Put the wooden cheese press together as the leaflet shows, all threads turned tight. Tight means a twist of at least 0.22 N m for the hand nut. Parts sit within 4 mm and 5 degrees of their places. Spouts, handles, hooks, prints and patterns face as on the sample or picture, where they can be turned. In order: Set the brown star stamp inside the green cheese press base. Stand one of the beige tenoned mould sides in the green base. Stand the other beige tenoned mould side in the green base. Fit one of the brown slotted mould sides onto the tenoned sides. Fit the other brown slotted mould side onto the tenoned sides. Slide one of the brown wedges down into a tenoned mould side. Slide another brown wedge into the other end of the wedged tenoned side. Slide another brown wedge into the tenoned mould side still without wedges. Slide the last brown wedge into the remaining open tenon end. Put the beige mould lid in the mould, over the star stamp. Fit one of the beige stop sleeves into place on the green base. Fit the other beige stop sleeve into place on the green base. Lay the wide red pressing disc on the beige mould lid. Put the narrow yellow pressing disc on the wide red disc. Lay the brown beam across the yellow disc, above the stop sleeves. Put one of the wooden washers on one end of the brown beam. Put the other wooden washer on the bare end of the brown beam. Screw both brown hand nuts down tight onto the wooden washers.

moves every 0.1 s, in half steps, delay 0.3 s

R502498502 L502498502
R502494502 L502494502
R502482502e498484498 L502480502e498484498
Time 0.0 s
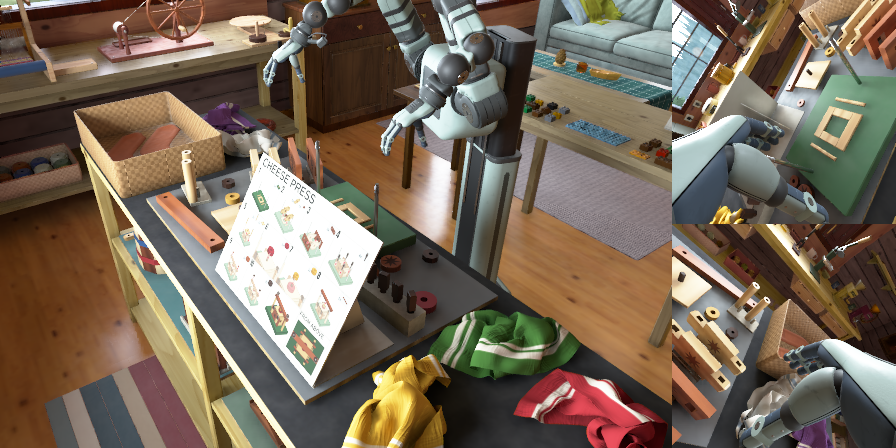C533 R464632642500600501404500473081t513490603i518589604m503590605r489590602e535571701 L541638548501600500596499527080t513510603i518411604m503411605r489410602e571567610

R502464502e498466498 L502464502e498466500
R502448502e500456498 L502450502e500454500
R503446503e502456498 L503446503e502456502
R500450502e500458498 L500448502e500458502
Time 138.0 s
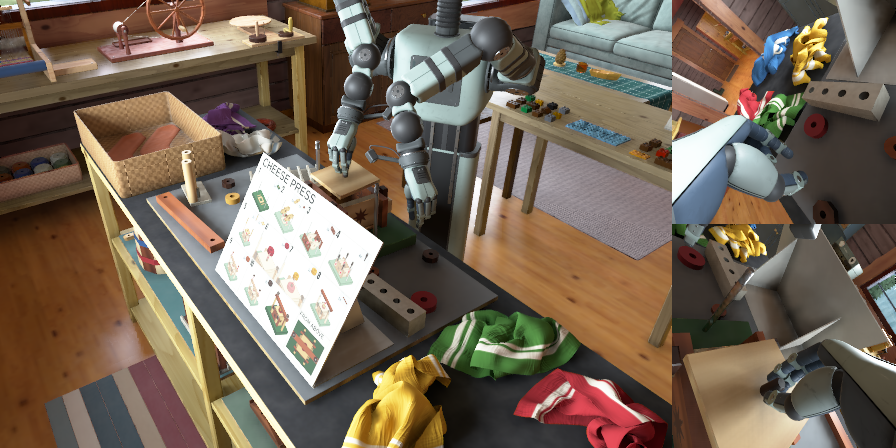C533 R506657554500600500453500412005t512529604i521548606m505545604r492536547e503553616 L544663508500600500467500594010t513477604i513444606m505463563r492466556e585578555

R502510502488512501500
R504512501488512501500
R504512501490508500500
R502512502t504512496i497488495m500500501
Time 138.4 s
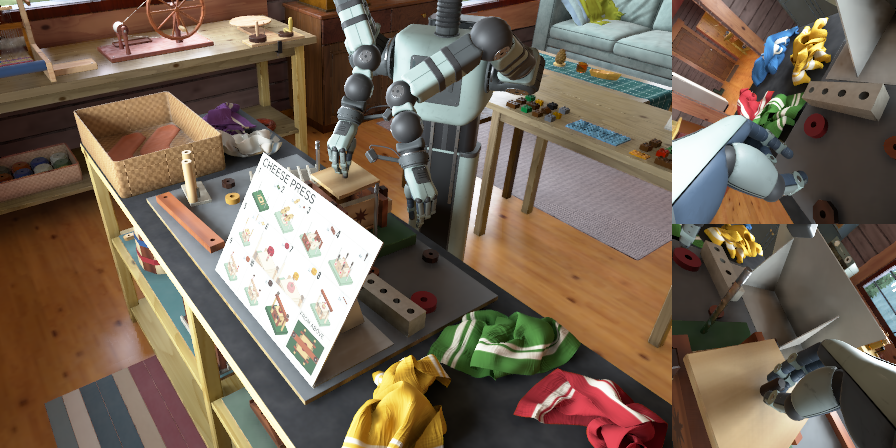C533 R506658554500600495449496414005t512529604i521548606m505545604r492536547e505554614 L544663508500600500467500594010t513477604i513444606m505463563r492466556e585578555

R500512502
R500512502
hold
hold
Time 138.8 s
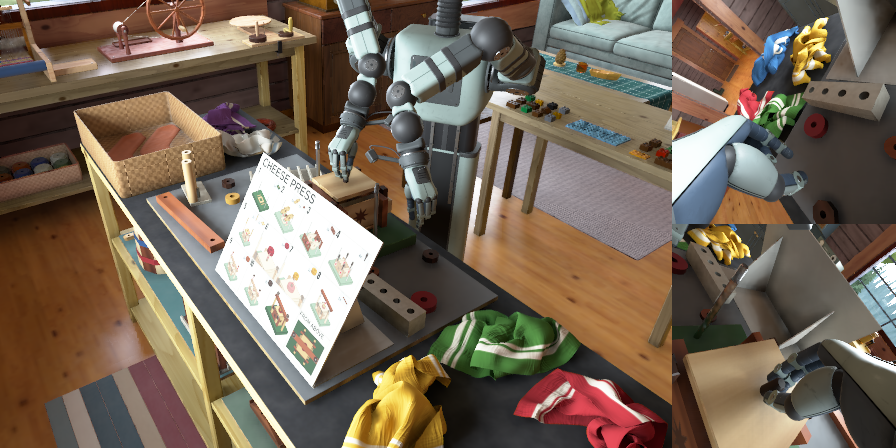C533 R506660554500600490445492417005t512529604i521548606m505545604r492536547e506555612 L544663508500600500467500594010t513477604i513444606m505463563r492466556e585578555

R502498502
hold
R502500502
R500504502
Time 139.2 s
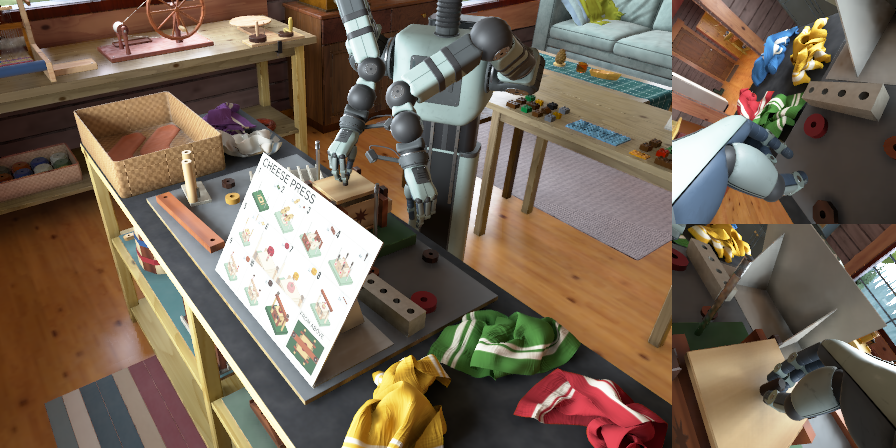C533 R506662554500600490445492417005t512529604i521548606m505545605r492536547e506556610 L544663508500600500467500594010t513477604i513444606m505463563r492466556e585578555

R500510502
hold
hold
hold
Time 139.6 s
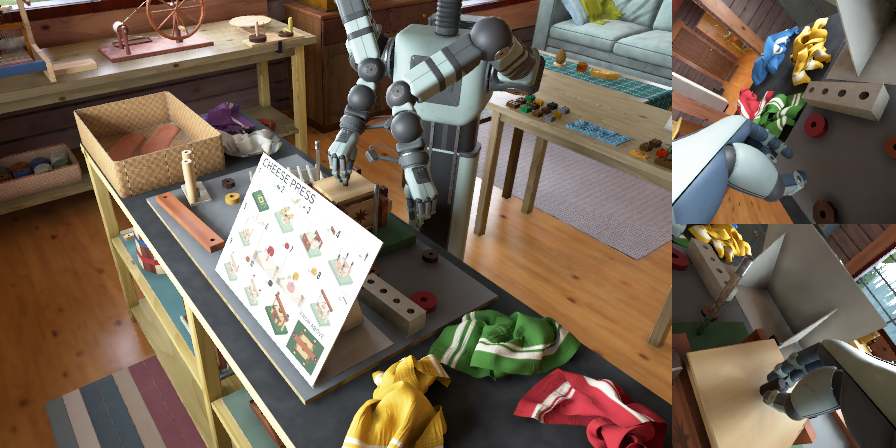C533 R506663554500600490445492417005t512529604i521548606m505545605r492536547e506557609 L544663508500600500467500594010t513477604i513444606m505463563r492466556e585578555

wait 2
Rt502506498i498494498
Rt500499500i500499500
Ri500501500m500501500
hold
Rt500499500i500501500m500502500
R502494502m500502500
R502474502t500495500i499505499m500507500
R500454502t500492500i499509499m500512500r500499504
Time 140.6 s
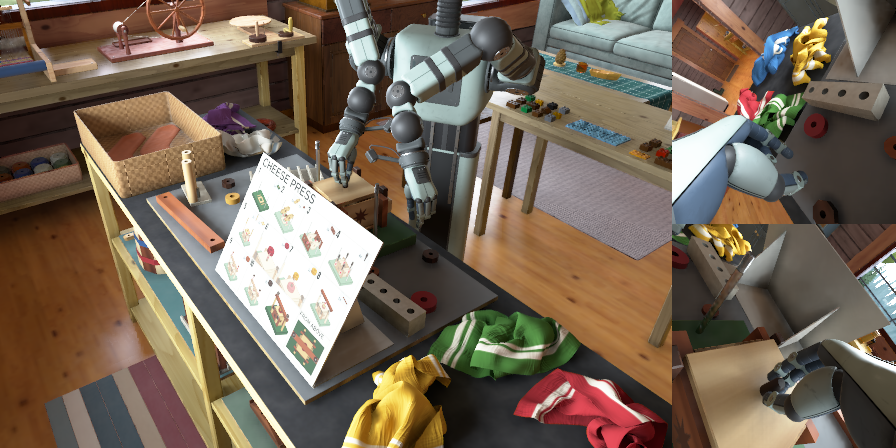C533 R506664554500600490445492417008t512528604i521550607m505545605r492536547e506557609 L544663508500600500467500594010t513477604i513444606m505463563r492466556e585578555

R499446504t500490500i499510499m500513500r500497505
R492452508t501489500i499510499m500512500r500498506e482482541
R470468513t501489500i499510500m500511500r500499505
R447484520t500491500i500508500m500509500r500500504
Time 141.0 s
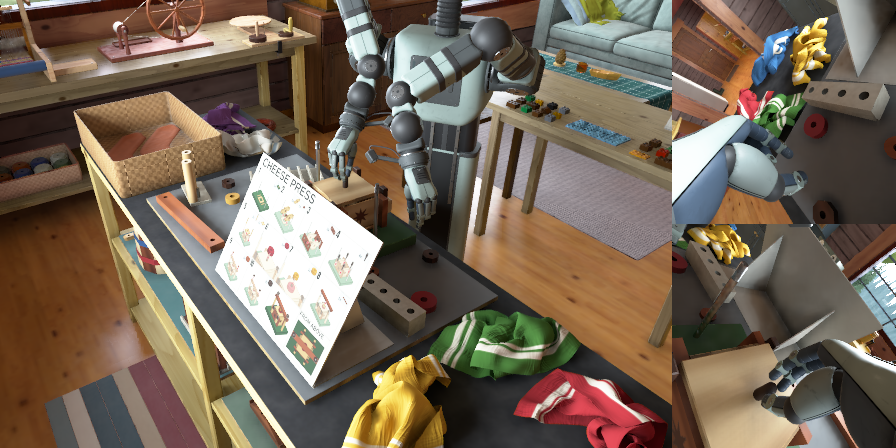C533 R506658554500600490445492417021t512522605i521556606m505554605r492536548e506553615 L544663508500600500467500594010t513477604i513444606m505463563r492466556e585578555

R423492530502500500500t500495500
R406496539t500499500
R401498543502500500500
R399500543502500502500
